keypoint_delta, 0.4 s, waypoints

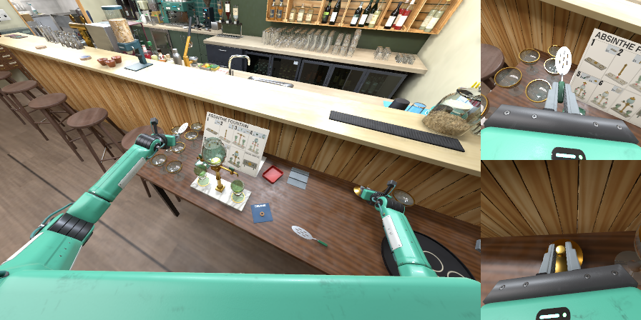R 679 757 464, 25 58 77, 95 1 -32, 19. L -351 561 672, 16 52 84, 98 0 -18, 11. Base. Camera 817, 0 74 67, 100 0 0

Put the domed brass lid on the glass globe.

R384427484479501499446501519 L499500500490500502511500497 B500500500
